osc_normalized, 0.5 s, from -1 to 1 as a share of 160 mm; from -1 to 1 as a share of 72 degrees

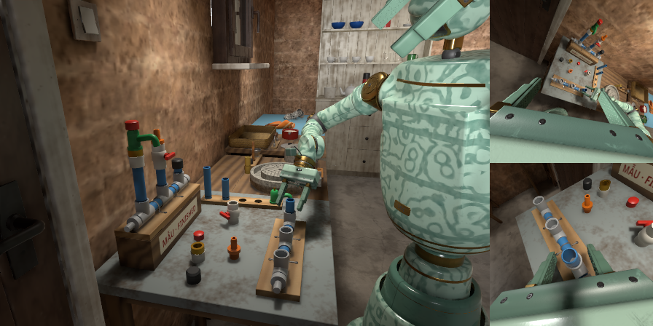R 422 -146 844, 52 51 -68, 69 -72 -1, 58. L 436 237 1285, 48 -48 -73, -32 -87 36, 110. Base. Camera 728 627 1242, -20 -93 -31, -98 22 -1

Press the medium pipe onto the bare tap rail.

[0.186, 0.200, 0.225, -0.022, 0.020, -0.105, -0.06, 0.000, 0.000, 0.000, 0.000, 0.000, 0.000, -1.00, 0.000, 0.000, 0.000]
